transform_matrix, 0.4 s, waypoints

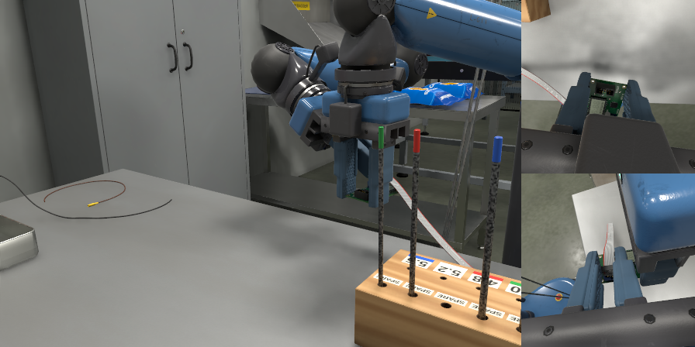R 475 -50 118, 2 85 -52, 100 -2 1, 17. L 521 -36 93, 0 0 -100, -1 -100 0, 39. Camera 978 297 287, -63 -72 -29, -74 67 -4
right matrix: 0.006 1.000 0.020 0.475 0.521 -0.021 0.853 -0.050 0.853 0.006 -0.521 0.118; gripper: 0.017
left matrix: 1.000 -0.010 0.000 0.521 -0.010 -1.000 -0.002 -0.036 0.000 0.002 -1.000 0.093; gripper: 0.039

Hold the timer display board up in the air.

right matrix: 0.013 1.000 0.021 0.476 0.525 -0.024 0.850 -0.051 0.851 0.000 -0.526 0.113; gripper: 0.000
left matrix: 1.000 -0.010 0.000 0.521 -0.010 -1.000 -0.002 -0.036 0.001 0.002 -1.000 0.094; gripper: 0.000
